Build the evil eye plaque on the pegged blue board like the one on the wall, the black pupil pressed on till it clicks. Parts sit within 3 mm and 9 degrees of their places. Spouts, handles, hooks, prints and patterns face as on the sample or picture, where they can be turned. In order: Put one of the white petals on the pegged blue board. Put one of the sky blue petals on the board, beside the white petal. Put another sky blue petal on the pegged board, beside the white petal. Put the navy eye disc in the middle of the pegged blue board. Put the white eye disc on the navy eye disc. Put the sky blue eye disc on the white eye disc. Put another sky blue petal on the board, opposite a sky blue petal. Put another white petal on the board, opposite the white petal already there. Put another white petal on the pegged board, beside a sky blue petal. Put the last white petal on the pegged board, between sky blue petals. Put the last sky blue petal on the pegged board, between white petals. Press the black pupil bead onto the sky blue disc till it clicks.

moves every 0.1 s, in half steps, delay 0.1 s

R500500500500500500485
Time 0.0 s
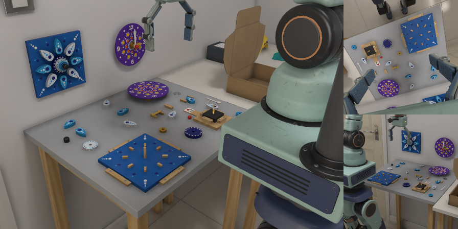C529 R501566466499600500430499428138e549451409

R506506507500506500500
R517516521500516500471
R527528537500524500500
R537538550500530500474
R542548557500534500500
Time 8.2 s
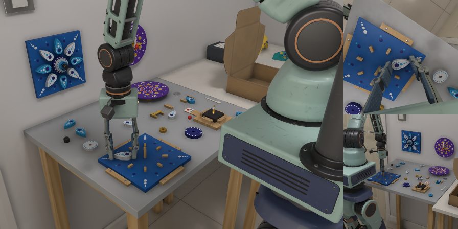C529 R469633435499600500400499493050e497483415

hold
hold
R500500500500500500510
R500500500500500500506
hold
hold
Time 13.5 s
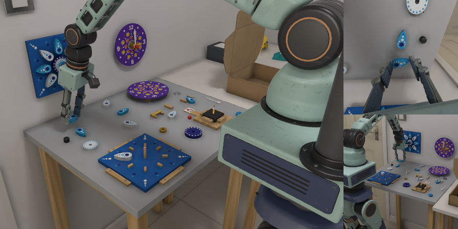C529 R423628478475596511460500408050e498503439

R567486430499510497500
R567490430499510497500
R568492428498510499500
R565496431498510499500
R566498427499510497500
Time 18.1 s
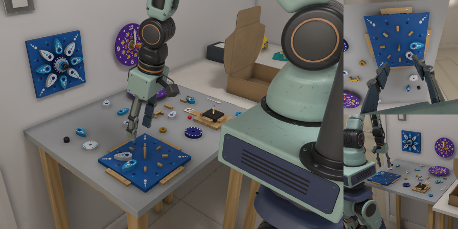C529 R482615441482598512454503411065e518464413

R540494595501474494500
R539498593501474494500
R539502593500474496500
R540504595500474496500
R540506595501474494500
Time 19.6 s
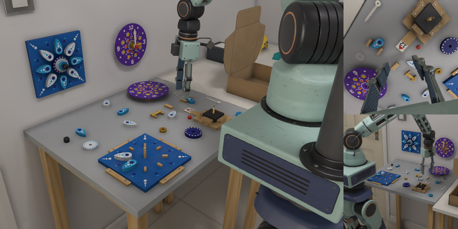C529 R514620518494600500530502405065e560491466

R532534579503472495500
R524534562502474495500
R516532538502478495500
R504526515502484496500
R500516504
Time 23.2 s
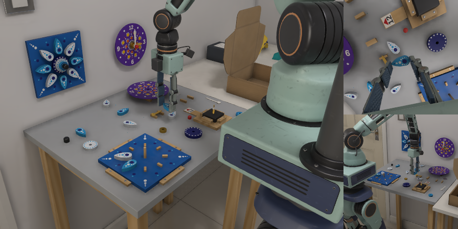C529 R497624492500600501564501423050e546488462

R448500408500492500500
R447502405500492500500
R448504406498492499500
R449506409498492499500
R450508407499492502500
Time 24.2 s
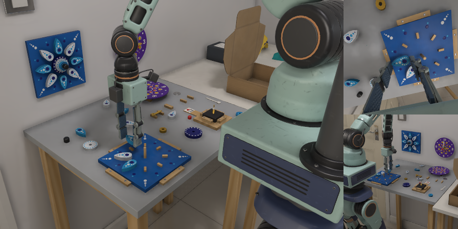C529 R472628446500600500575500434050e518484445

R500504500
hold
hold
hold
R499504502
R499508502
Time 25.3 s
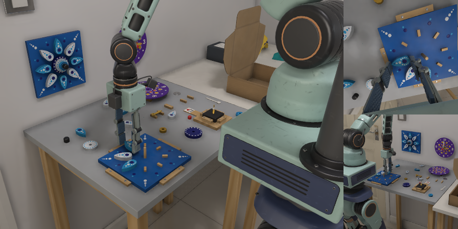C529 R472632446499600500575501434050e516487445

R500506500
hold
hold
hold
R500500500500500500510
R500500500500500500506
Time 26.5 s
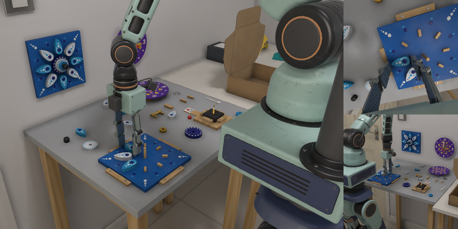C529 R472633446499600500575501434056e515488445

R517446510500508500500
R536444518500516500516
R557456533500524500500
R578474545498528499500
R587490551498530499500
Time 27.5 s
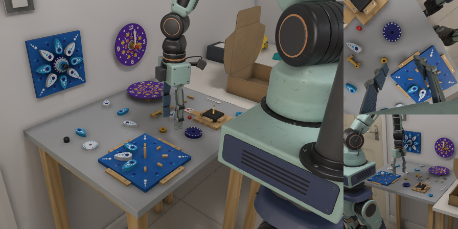C529 R506621465499600500541501409072e541473448

R575530543501530498500
R559534534500528500500
R535532520500524500500
R516526509501518498500
R504514502501510498500
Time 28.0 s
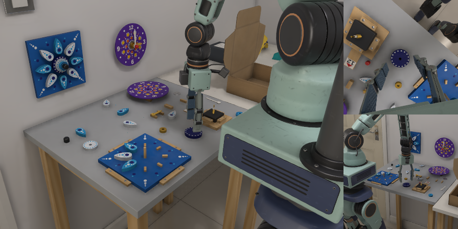C529 R521629474499600500517500401072e548478454

R500504500
hold
hold
hold
hold
R500512500
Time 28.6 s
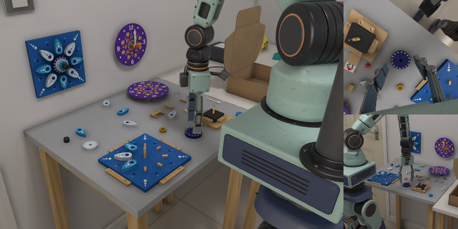C529 R521631474499600500514500401072e546479455

R500522500
R499526502
R501524503
R500518500
R498510499
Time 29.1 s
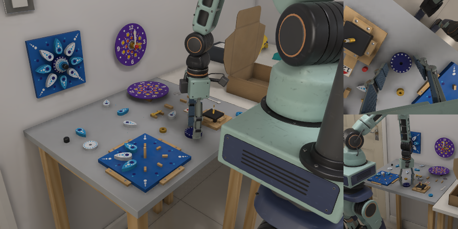C529 R521636475499600500514500401072e543483457

hold
hold
R502500501500500500477
hold
hold
hold
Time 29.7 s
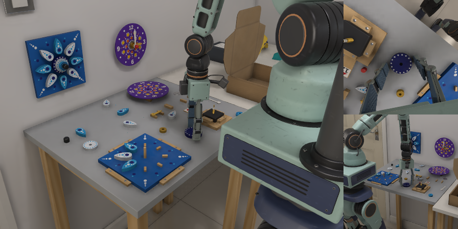C529 R521637475499600500514500401067e542484458

hold
hold
R501496498500500500492
R499480497
R495462496
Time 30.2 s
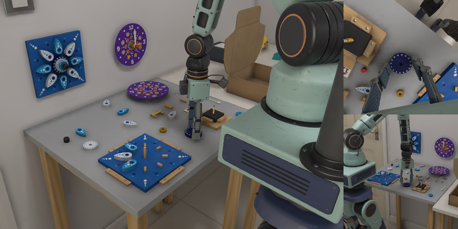C529 R521637475499600500514500401056e542483458

R483446484
R469442471500502500500
R455448455500504500500
R445460446498504499500
R442472440498504499500
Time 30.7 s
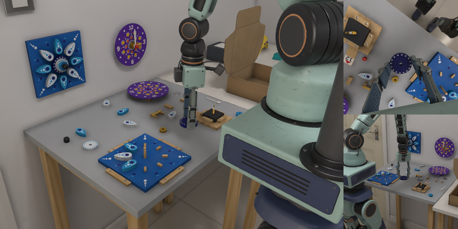C529 R515624468499600501513501401056e543473448

R442480440500504500500
R440486439500504500500
R438492439499504502500
R437498436499504502500
R440502439500504500500
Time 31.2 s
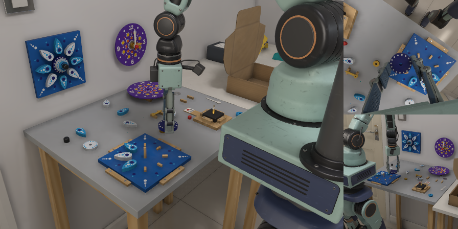C529 R499618451500600501509501400056e532468437

R443508443498504499500
R450516451497504501500
R468520468499504502500
R485520484
R494514493
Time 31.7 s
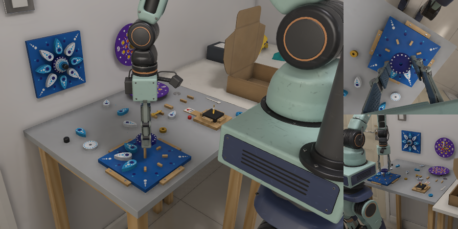C529 R485621437500600500505500400056e519471429

hold
hold
hold
R500502500
R502506501
R502510501
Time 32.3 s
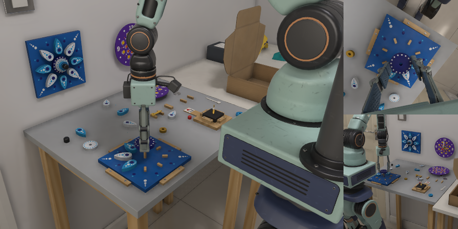C529 R484623436499600500504500400056e517472429

R500510500
R500510500
R500510500
R500510500
R500512500
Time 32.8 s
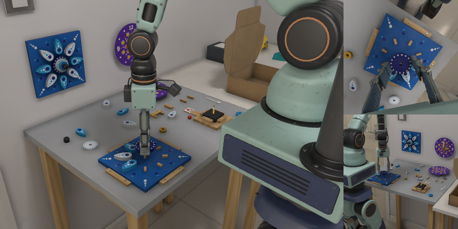C529 R484626436499600500504500400056e515474430

R500512500
R500510500
R500510500
R500510500
R500510500
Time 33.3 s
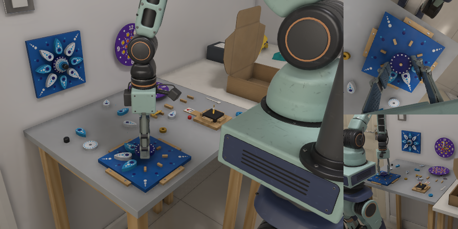C529 R484629436499600500504500400056e513476430

R500510500
R500510500
R500510500
R500510500
R500512500
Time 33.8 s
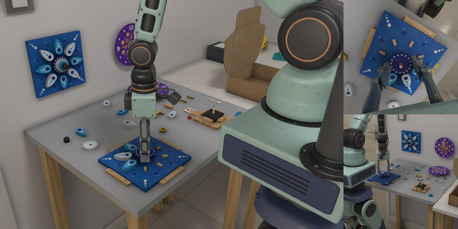C529 R484632436499600500504500400056e511478431

R500510500
R500508500
hold
hold
hold
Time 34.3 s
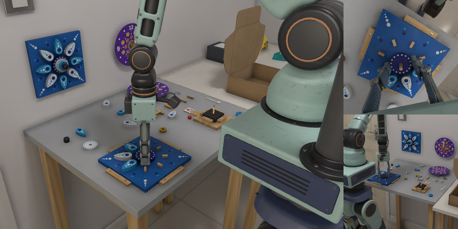C529 R484634436499600500504500400056e509480431

R500500500500502500510
hold
R500500500500500500500
hold
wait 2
R500482500
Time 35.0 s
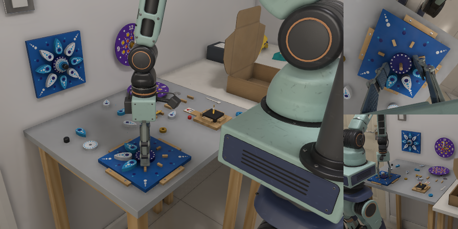C529 R484634436499600500504500400067e509480431

R495464502
R468460512500498500500e528482511
R441468523500496500495
R424480531
R422490530500496500492
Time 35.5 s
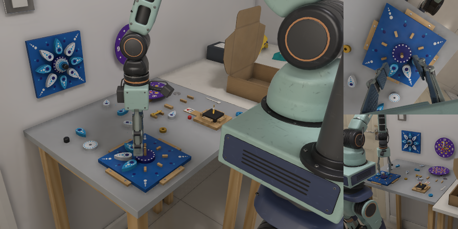C529 R478626439499600500505500400066e514477432

R420496531500494500500
R421500532500494500500
R420504531500494500500
R420506530
R426510528501496503500
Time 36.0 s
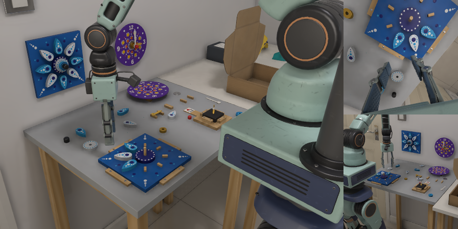C529 R456625448500600500510500401058e509486437

R435516527501494503500
R457520518502496501500
R479520508502498501500
R492512503
R499506502
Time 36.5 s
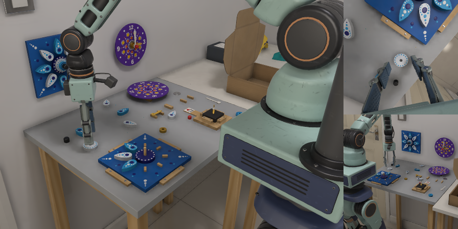C529 R441629453500600500514500401058e502497440

hold
hold
R501510498
R501522498500498500500
R501528498
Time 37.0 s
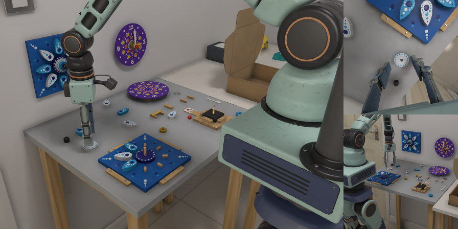C529 R441631453500600500514500401058e501498440

R499526497
R499518497
R499510502
hold
hold
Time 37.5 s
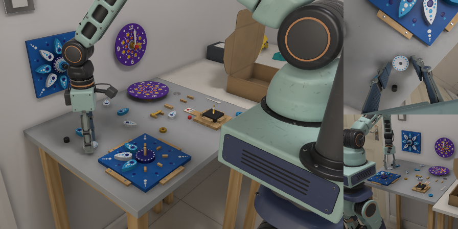C529 R441637453500600500515500401058e499502440

R501500498500500500477
hold
R500500500
hold
hold
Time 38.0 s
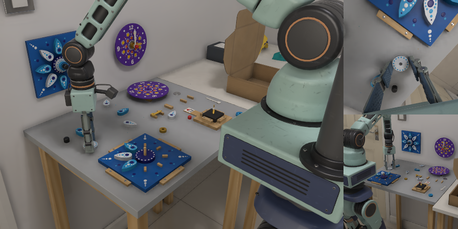C529 R441637453500600500515500401043e499502440

hold
R500496500500500500492
R500480500
R505462498
R522446490500502500500
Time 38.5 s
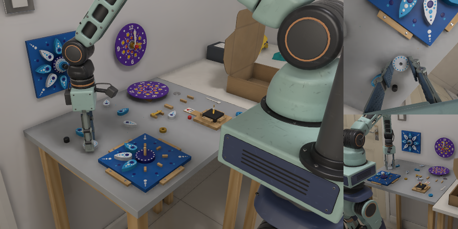C529 R441635453500600500515500401043e500501440

R542440484500504500500
R562446476498506499500
R575460471498506499500
R585472468498506499500
R588482466499506497500
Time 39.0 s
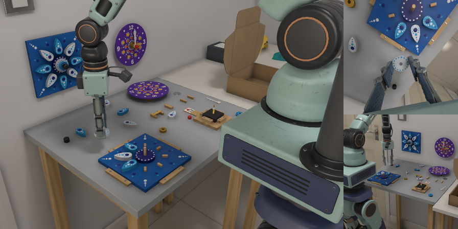C529 R454621448499600500511501401042e510484436

R588490466499506497500
R586498467499506497500
R580506470498506499500
R570512473498504499500
R548518482499504497500
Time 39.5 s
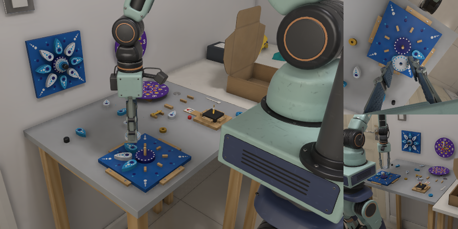C529 R478619439499600500505500400042e519472431

R522520490501504498500
R506514496
hold
hold
hold
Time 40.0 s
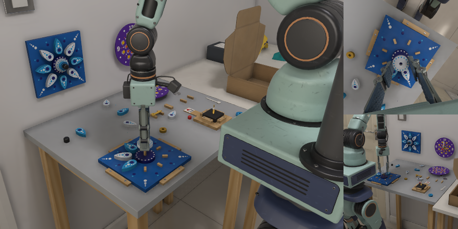C529 R485623436500600500502500400042e517472429

R499502502
R499508502
R500512500
R500512500
R500510500
R500510500
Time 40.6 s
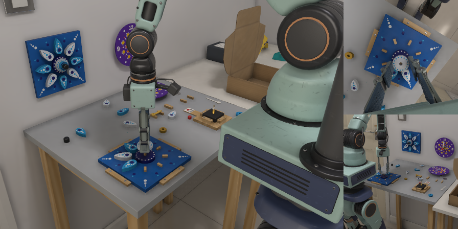C529 R484625436500600500502500400042e516474430

R500510500
R500512500
R500512500
R500510500
R500510500
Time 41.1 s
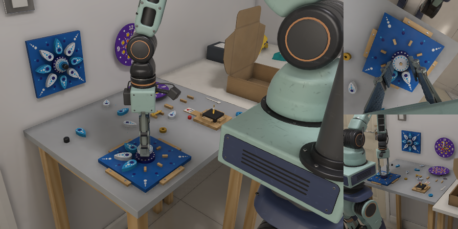C529 R484628436500600500503500400042e513476430

R500512500
R500512500
R500510500
R498506499
R498504499
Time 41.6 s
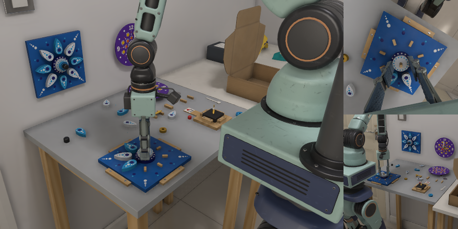C529 R484631436500600500502500400042e511478431

hold
hold
R502502501500500500510
hold
hold
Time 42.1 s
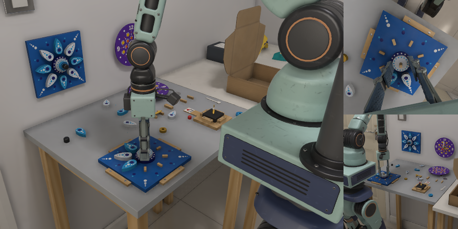C529 R484632436500600500502500400046e511478430

R500500500
hold
hold
R500480500
R503460503
R516448514
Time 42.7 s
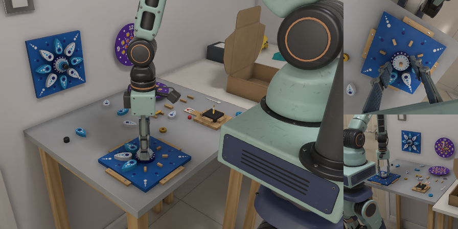C529 R484629437500600501503501400053e512477430

R534448527498500499495
R552456546
R567470559500500500491
R573482562
R576486564
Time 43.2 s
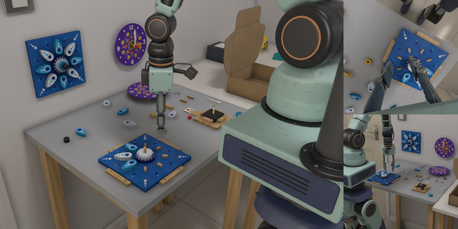C529 R497618448500600500503500400044e528468434

R574490565e572496535
R574494565e570500534
R577494566500502500500e566500528
R575496563e560502523
R576498565e560506523
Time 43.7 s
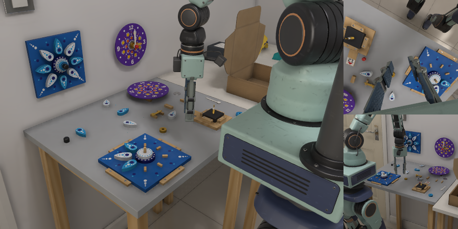C529 R518615466499600500502500400044e548466442

R574500565e556510521
R574502565e554512521
R575504563e554516521
R577506566e554518521
R576508565
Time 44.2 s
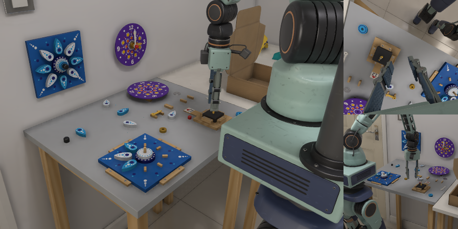C529 R538616483499600500502500400044e565469448

R575512563
R574514565
R572520564
R570528558
R557542548500502500500
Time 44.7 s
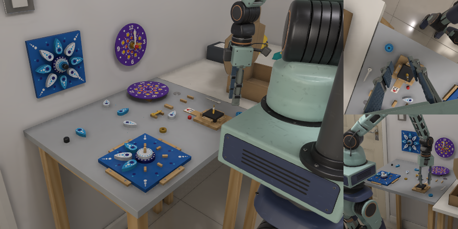C529 R559620501499600500502500400044e579477455

R538550533
R518546517501500498500
R505532504
R498516499
hold
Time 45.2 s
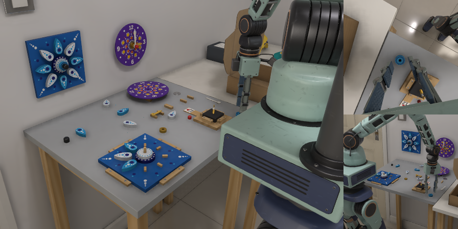C529 R566631507499600499501499400044e585488462

hold
hold
R501510503
R501520503
R501526503
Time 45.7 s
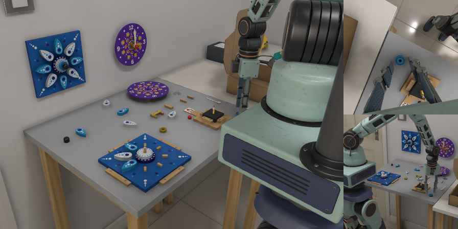C529 R566632508499600500501500400044e584489463

R500524500
R500516500
R499508502
hold
hold
